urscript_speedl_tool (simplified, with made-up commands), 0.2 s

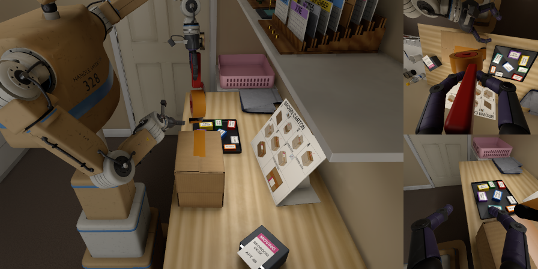R -143 628 948, 18 53 83, 98 0 -21, 69, tips 0 -43 146, 0 43 146. L -36 400 914, 3 98 -21, -17 21 96, 15, tips 0 17 145, 0 -15 146. Base. Camera 872, -1 60 80, 100 2 0

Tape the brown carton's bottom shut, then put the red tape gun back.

right: speedl(in_tool([0.001, 0.000, 0.001, 0.00, 0.00, 0.00]), a=5)
right: rq_move(114)
right: set_thumb([0.000, 0.000, 0.000])
right: set_index([0.000, 0.000, 0.000])
left: speedl(in_tool([0.000, 0.000, 0.000, 0.00, 0.00, 0.00]), a=5)
left: rq_move(255)
left: set_thumb([0.000, 0.000, 0.000])
left: set_index([0.000, 0.000, 0.000])
set_base([0.000, -0.003, -0.01])
